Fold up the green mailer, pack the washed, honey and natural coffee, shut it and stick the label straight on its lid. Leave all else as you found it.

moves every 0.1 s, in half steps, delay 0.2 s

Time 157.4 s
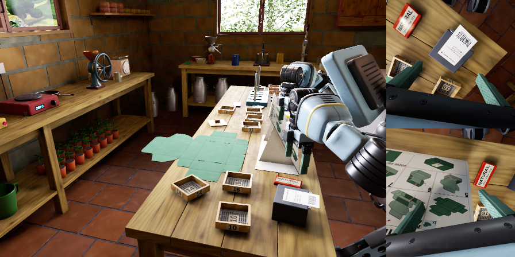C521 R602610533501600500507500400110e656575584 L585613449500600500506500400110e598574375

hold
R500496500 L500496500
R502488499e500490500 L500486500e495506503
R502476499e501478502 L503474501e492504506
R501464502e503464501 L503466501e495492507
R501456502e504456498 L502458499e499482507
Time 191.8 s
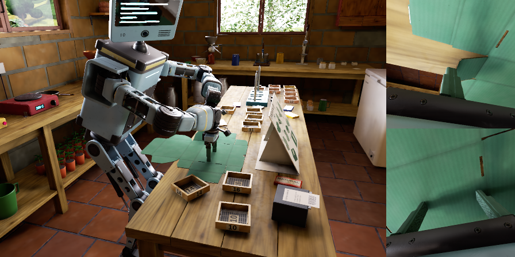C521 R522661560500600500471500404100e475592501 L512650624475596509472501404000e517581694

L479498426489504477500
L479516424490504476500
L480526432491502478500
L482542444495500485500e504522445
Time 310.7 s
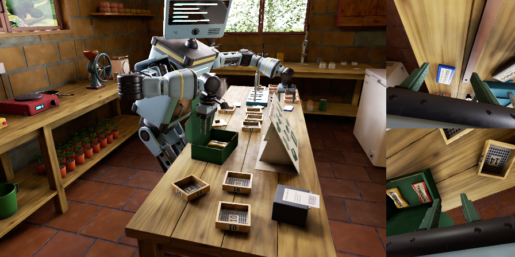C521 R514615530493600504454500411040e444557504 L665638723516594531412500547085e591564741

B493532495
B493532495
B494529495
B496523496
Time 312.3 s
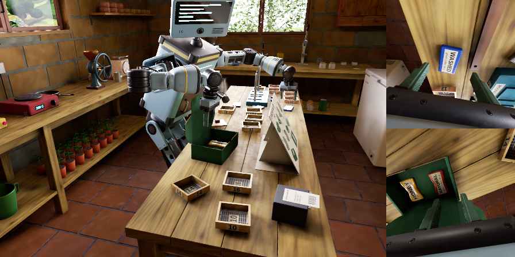C521 R517615549493600504452500412040e447557525 L674639740517594530413500549085e599564758

L525554543500498500500
L522566536
L516572523
L507560510
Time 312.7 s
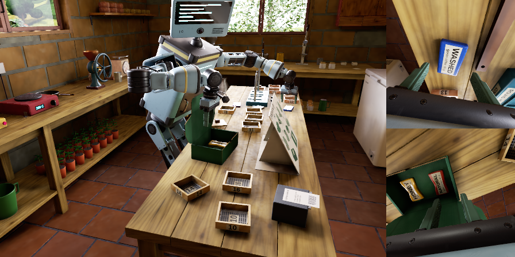C521 R517615550493600504452500412040e447557525 L678651748516594530412500548085e602570754

L502540504
L501518502
hold
hold
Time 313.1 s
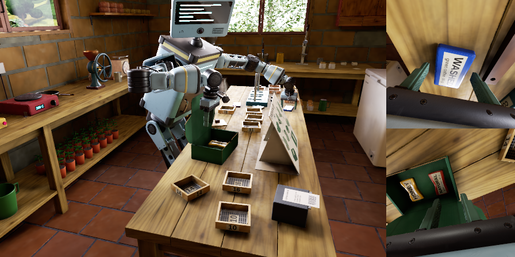C521 R517615550493600504452500412040e447557525 L679660750516594530412500548085e603575750

L499498498500500500463
L500500500
L500500500
hold
hold
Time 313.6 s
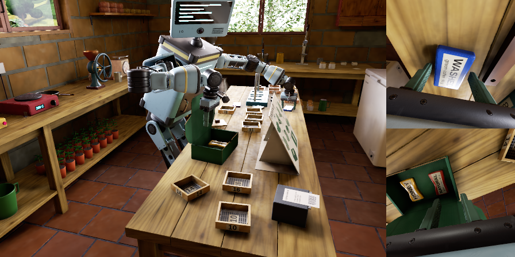C521 R517615549493600504452500412040e447557525 L679660750517594530412500548061e603575750

hold
hold
hold
R525498506499498498500 L500478500
R553496512499496498500 L500452500e495470518
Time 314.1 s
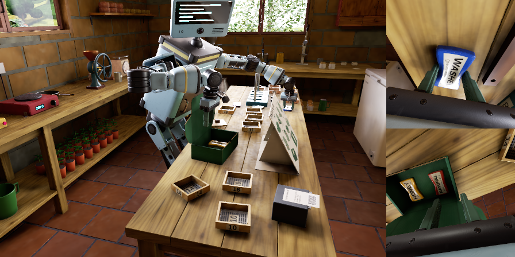C521 R517615550493600504452500412040e447557525 L679660749516594530412500548048e603575750

R584494517499494498500 L502422499e492454524
R605492520498494496500 L496406495501504502500
R616490524497492495500 L468412471502530513500
R617490525497492495500 L440430445502556523500
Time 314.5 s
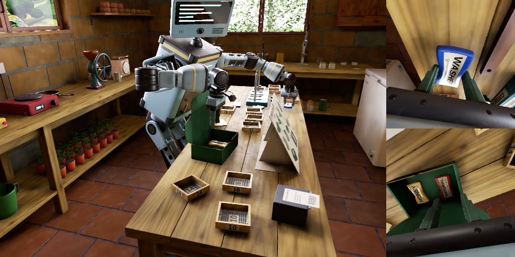C521 R530613552494600503455500411040e464553524 L679648749517594530413500549048e601567756

R617490525499492494500 L430440429504568527500
R617490525499492494500e607486528 L430442425505572529500
R609492523497492495500e599486534 L431446422504572531500e492480511
R599492521497492495500e586492536 L435448421503572530500e500478500
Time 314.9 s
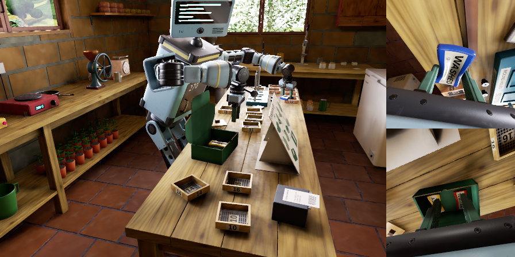C521 R555611557497600502460500408040e489550528 L667632738514595526440487579048e596562764

R577492516 L437448421503570530500e505476491
R554498510499496498500 L435450421504572531500e513480480
R526498503 L438450419503572530500e514480478
R507500501 L439452421502572528500e516478472
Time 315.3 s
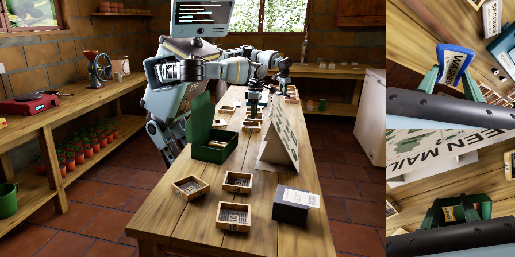C521 R575610561499600500464500407040e504549534 L653621722507597524492477597048e596557763

L442452422500572527500
L446454422496572524500
L448460425494572525500
L450458424492572524500
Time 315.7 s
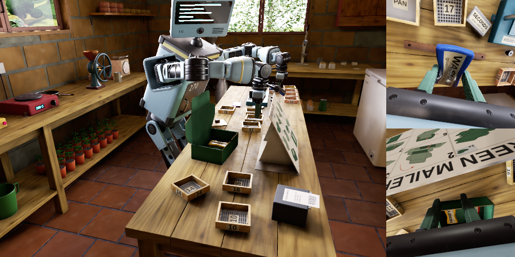C521 R577610562500600500465500406040e505549535 L640611705500597523547479586048e600553757

L452460423491572522500e516480459
L452460423491572522500e515476457
L452462423491572522500e518478449
L453464425492572524500e518482445
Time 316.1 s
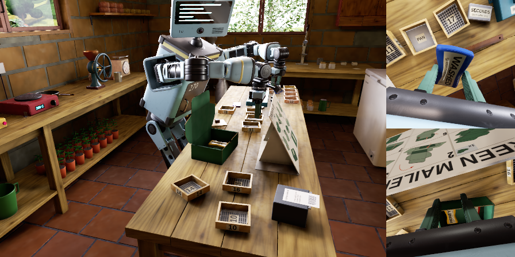C521 R577610562500600500465500406040e505549535 L629602689495598519587495549048e603548749

L454460424491572522500
L456462423491572522500
L456464423491572522500
L458466423490572520500
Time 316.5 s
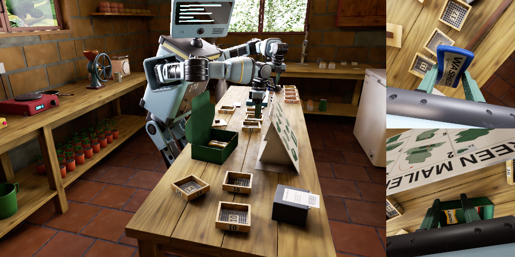C521 R577610562500600500465500406040e504549535 L619594673488598517599512497048e607545736

L459466420485572520500e508488429
L457466416482572518500e503482429
L458466414479572517500e496472433
L458468414479572517500e494476427
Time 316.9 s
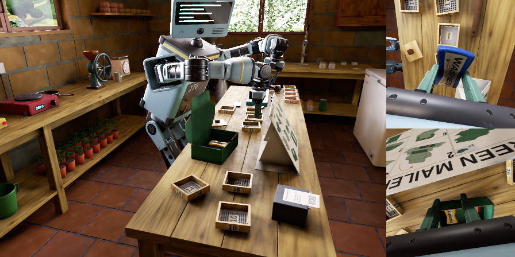C521 R577610562500600500465500406040e504549535 L610586656482597517580524445048e609542720

L461468415477570518500
L462468412477570518500
L463470414480572519500e483488419
L464472413479572517500e477484416
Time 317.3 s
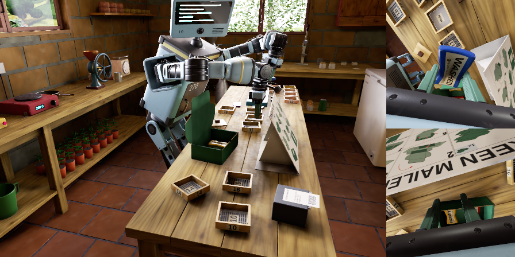C521 R577610562500600500465500406040e504549535 L601579637477597512537520409048e607540704

L470474415479566517500e474494415
L474482424481560516500e472498420
L482486440486548511500e469486437
L489490459490534507500
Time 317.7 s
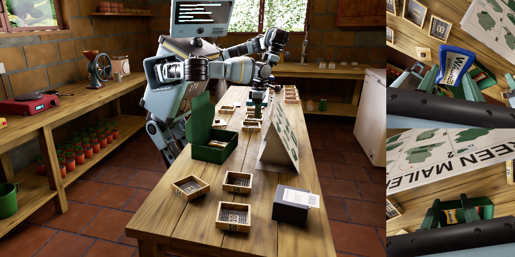C521 R577610562500600500465500406040e504549535 L594573619470595512486508401048e602538686

L494494478493518503500
hold
hold
hold
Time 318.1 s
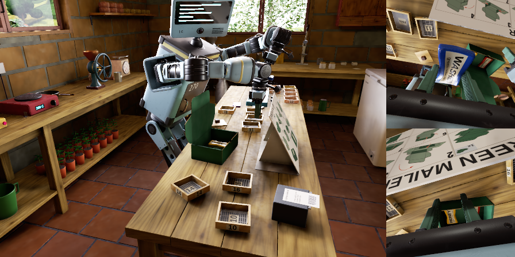C521 R577610562500600500465500406040e505549535 L591572611468594512465500406048e598537679

hold
B498497499
L500500500500500500497 B495492498
L497498499500500500496 B491487497
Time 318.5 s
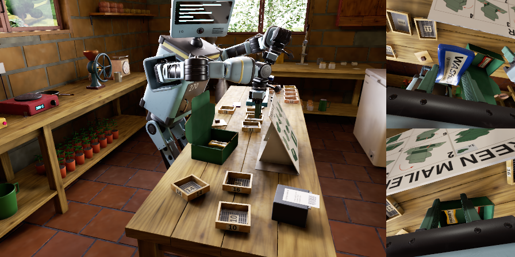C521 R577610562500600500465500406040e504549534 L592572611468594512465500406048e598537679

B488482496
L496498497 B484477495
B481473494
L497500499 B479470493
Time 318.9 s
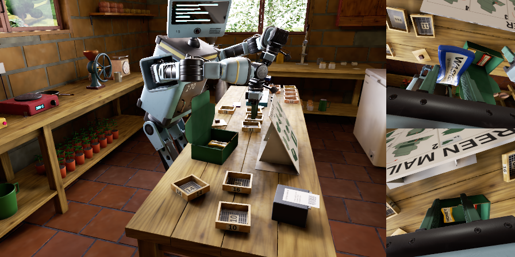C521 R569610557499600500464500407040e495549530 L584572607468594512464500407044e590537674

B477467492
B475465491
B474464491
B474463491
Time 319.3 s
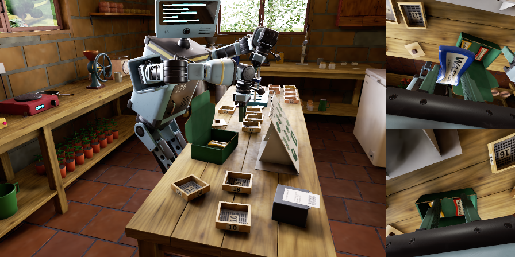C521 R552610549500600500462500407040e476549523 L568572598468594513462500407044e575537665

B475463492
B475464492
B476466492
B478469492
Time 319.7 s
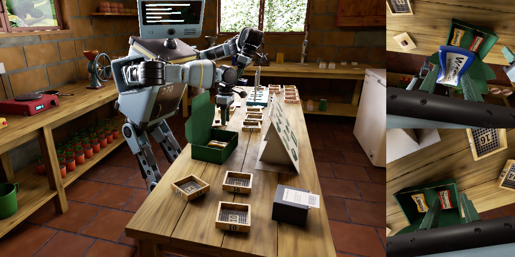C521 R531610539500600500460500408040e455549516 L548572588469594513460500408044e557537654

B481473493
B483476494
B486480496
B490485497
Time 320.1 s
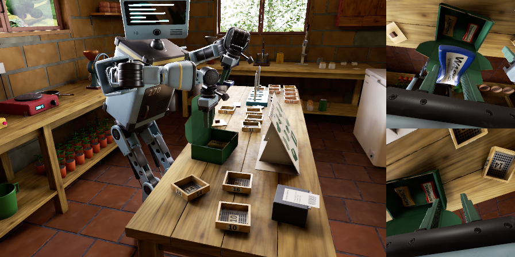C521 R513610531500600500458500409040e438549510 L532572580469594514458500409044e543537647

B493490498
R504500500500500500500
hold
R503500501
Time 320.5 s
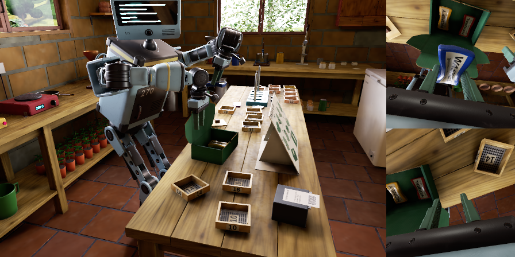C521 R505610528500600500457500410040e431549508 L525572576469594515457500410044e538537644

hold
hold
hold
hold
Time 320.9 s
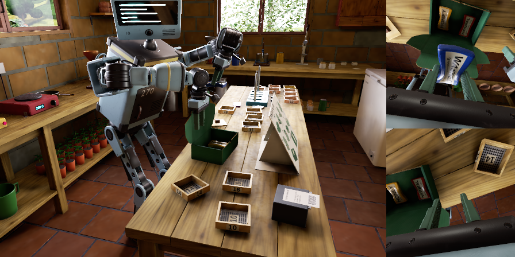C521 R506610528500600500457500410040e432549508 L526572577469594514457500410044e538537644

hold
L515514490
L532532478
L545560469
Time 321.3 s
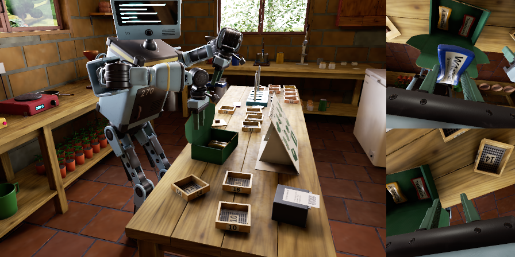C521 R506610528500600500457500410040e432549508 L526573576469594514457500410044e538538643

L549582467
L542598473e493552468
L532606478e494550474
L517610489e504552489
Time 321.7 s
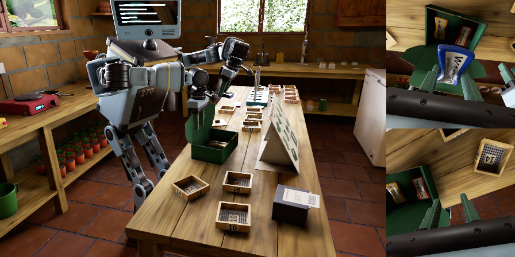C521 R506610528500600500457500410040e432549508 L536589569468594515457500410044e536547636

L504608498e511552504
L489610510e519554517
L476604519e524548526
L464594526
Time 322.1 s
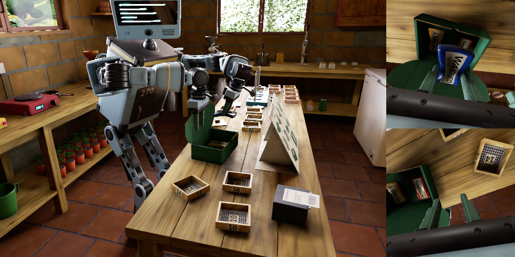C521 R506610528500600500457500410040e432549508 L537613569469594514457499410044e538559636

L459578529
L462556527
L470534521
L483516511
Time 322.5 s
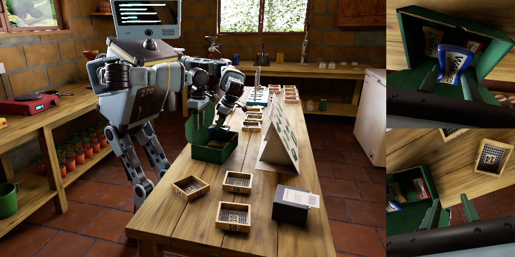C521 R506610528500600500457500410040e432549508 L529630574469594514457499410044e542567643

hold
L498498501
hold
hold
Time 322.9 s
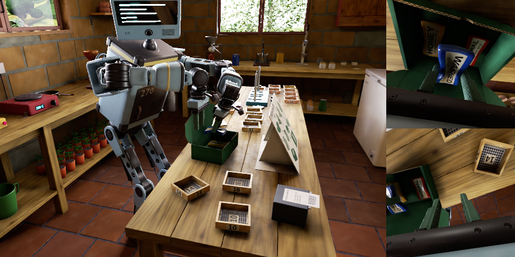C521 R506610528500600500457500410040e432549508 L527632576469594514457499410044e543568644

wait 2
L499518498502500499500
L498540496
L496564497e490528489
L498578496e488536488
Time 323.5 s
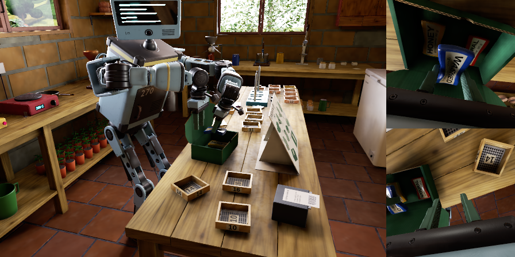C521 R506610528500600500457500410040e432549508 L526634576469594515457500410044e542570643

L497586499e485544487
L500584500
L502564499
L500542500499502498518
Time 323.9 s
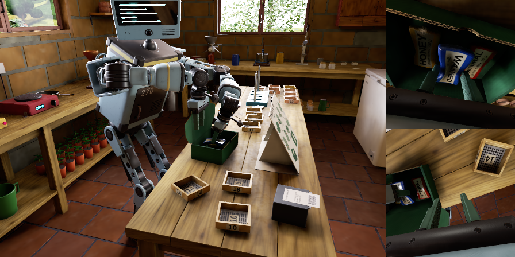C521 R506610528500600500457500410040e432549508 L526651575469594515457500410044e539579641

L500520500
L498508501
hold
hold
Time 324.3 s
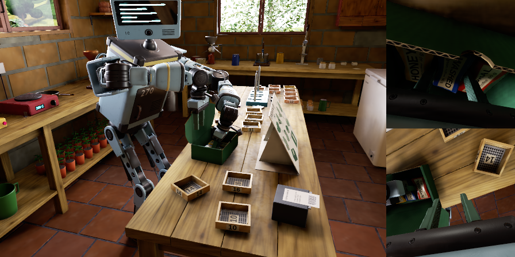C521 R506610528500600500457500410040e432549508 L526659575470594515457500410062e538582640

hold
R495498504500486496500 L500482500
R488496508503468492500 L500460500
R482492513505448487500 L501436497
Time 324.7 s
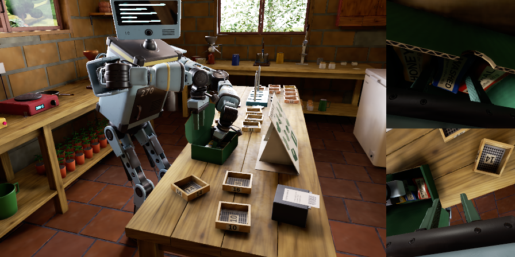C521 R506610529501600500461501408040e431549508 L526658575470594515456500410062e538582640

R477490518505436482500 L500422500e516452510
R476490519506430481500 L500414500e516446510
R474490519506428481500 L504412500501494502500e514450515
R474490519506428481500 L529412508499474503500e523454533
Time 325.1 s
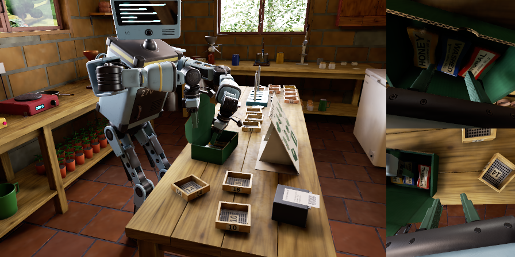C521 R501608532511599507504506400040e422551504 L526642575470594515456500410062e542573642

R475488521506428481500 L553414521499450503500e533454559
R473490522506428481500 L555420540499434503500e541458585
R471492523506428481500 L545424552499428503500e541460602
R472490520506432481500 L531430563499426503500e534458617
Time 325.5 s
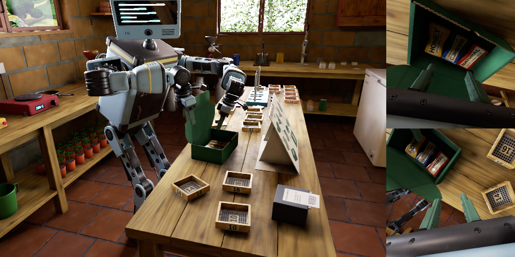C521 R496606537517596520555507417040e412554501 L534624580466594504487499401062e548563654

R476490519506438484500 L519438571500426504478
R480492514503450488500 L510444580499426503500
R487496511503466492500 L498454588499428503500
R494498505503482496500 L486460596501428502500e491470638
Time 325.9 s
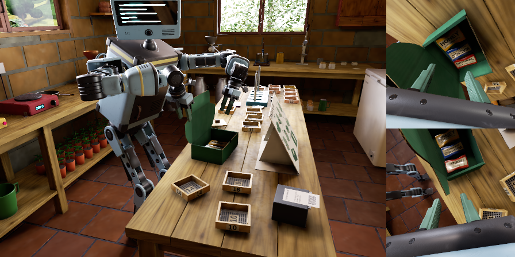C521 R490604541517593532587501450040e407557500 L539610594468593484541498409046e554555680

L477468600502430504500e480474637
L468478595500438504500
R500500500 L464488586500448504500
L468496567501464502500
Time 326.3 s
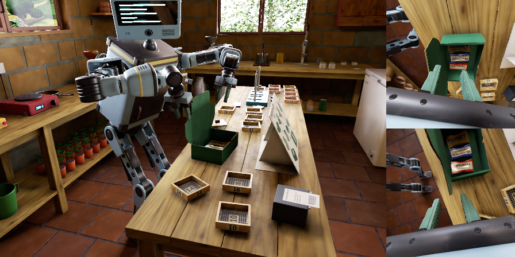C521 R489603541516593534590500457040e406558500 L535603615479593469580499440040e550551709

L475502545501478502500
L486504522
hold
L499500498
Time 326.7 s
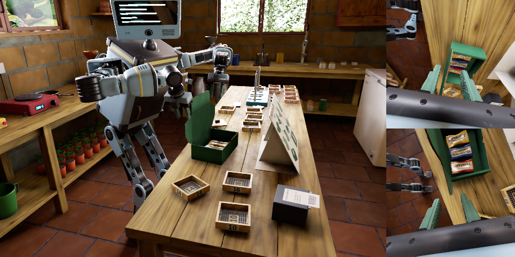C521 R489603541516593534590500457040e406558500 L530603626484592465590500457040e546552722

L499500498502500499500
hold
L500500500500500500500
R501502502 L500502500
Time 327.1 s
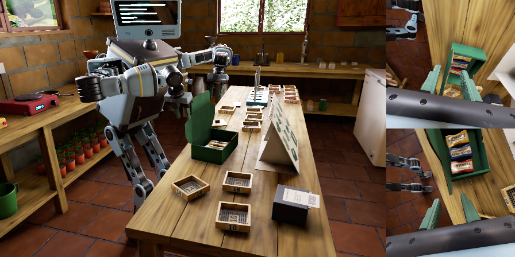C521 R489603541516593534590500457040e407558500 L530603626484593466590500457040e546552721

R503514505 L497514495
R503530512 L496530487
R509548518 L492548479e511504472
R511558523 L492558475
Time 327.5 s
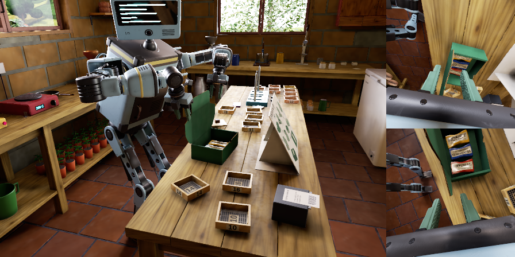C521 R490607543516593534590500457040e407559500 L529606624484593466590500457040e547553720

R510550522 L491550478
R505536515500502500460 L493534486500500500460
R502514508 L497514493
R501504502
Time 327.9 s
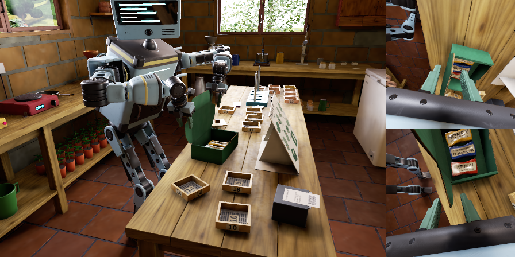C521 R492617547516593534590500457034e410563501 L528616620484593466590500457033e549555714

hold
hold
hold
R500500500500498500500 L500500500500502500500
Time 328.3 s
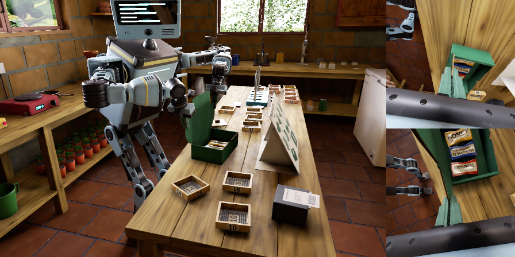C521 R492617547516593534590500456002e411564501 L527617620484593466590500457002e549555714

R504500498500488500500 L505500497500512500500
R509500496500478500500 L509500496500524500500
R517500494500464500500e534496506 L515500490500536500500
R522500494500452500500 L518500487500546500500
R522500496499448498500 L519500484500552500500
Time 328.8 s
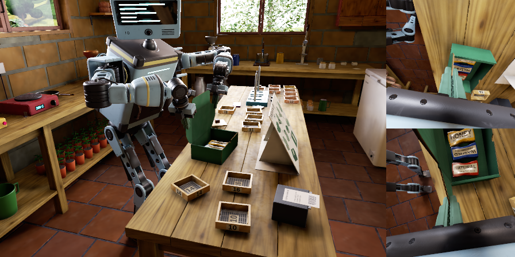C521 R493617547512593536594500467002e415564501 L529617619480593468584500446002e550556712

R524502499499448498500 L518502482499554498500e511498455
R525502501499446498500 L515502480501554497500
R524502504497446499500 L512502479501552497500
R523502507499448498500 L510502480501552497500
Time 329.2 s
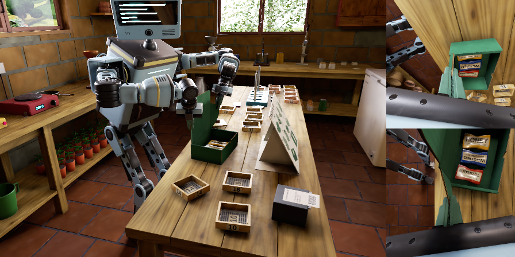C521 R498617546498592538600500505002e426564505 L532617616469592478558500418002e552556703

R524502508499448498500 L509502478501552497500
R523502511499448498500 L506502475501552497500
R522502514499452498513 L503502474500548500513e503498438
R523504515502474499500 L505504473499526503500
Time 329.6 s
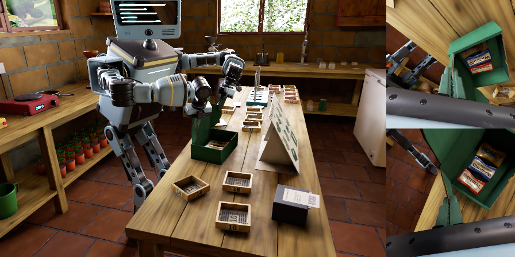C521 R503617547483592534590501543002e439565510 L535616611463592491522500403002e554558691

R526504516505498502524 L506504471498500505527
R527504514509524505500 L506504471498476510500
R528504513512540505516e504508503 L508502470497460512516
R529504510516552506500e491510495 L510504471495448513500
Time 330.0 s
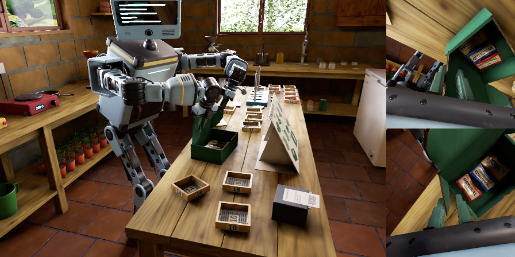C521 R508617550477591534584501555030e445566514 L536617605459591496509500400030e554559684

R529502508518560505500 L511504472494440516500
R522502505521564503500 L510504480489436519500
R514504502523566502500 L508504489485434520500e496516569
R508506498526564499500 L506504495483436519500e492512575
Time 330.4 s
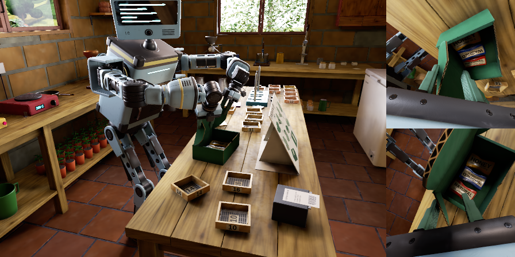C521 R514618552490586551598500518045e441569512 L538618599454586476546500411045e554562691

R503506492525562497500 L507506501482438518500e488514575
R483508475519556502500 L506508526489446514500
R463508460510546506500 L507510555499454512500
R444504454501528502500 L502504572502472504500
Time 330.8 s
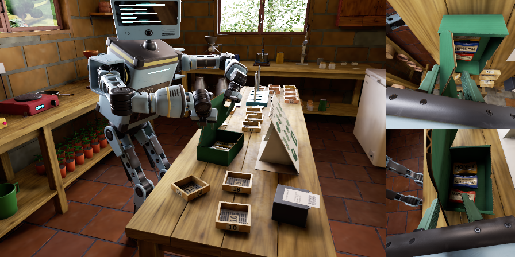C521 R515619551518575563596501472045e426574505 L539619599461575447581501442045e552565707

R433498457498510496505 L494496579498490496505
R426496476499500494500e414490484 L471494572496500495500
R426498503501498493500 L450498558495502498500e466496563
R444498527504498494500 L442500526494500501500
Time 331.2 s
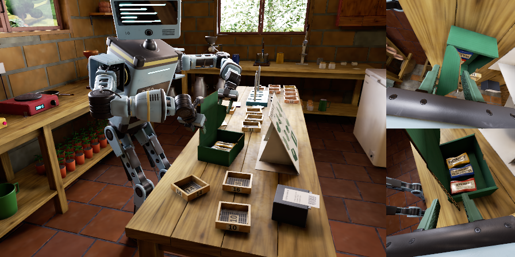C521 R503620542529574561590502456050e408573501 L539619614470574440590502457050e545565725

R470500543507500497500 L448500494490500503500
R507502546513500496500 L468502467487502506500
R532502542518500491504 L486502449482502509504
R542502540522498490500 L494502443480500510500
